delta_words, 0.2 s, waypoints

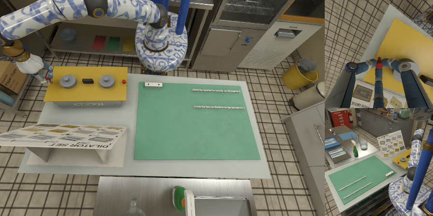R -510 623 421, -1 100 2, 100 1 -2, 12, tips 0 -14 146, 13 8 146, -12 6 146. Base. Camera 732, 7 91 42, 100 -8 0

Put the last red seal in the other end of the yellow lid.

R down 3 tipnear 1 close 12t500509495i488493493m513493492 B500500500
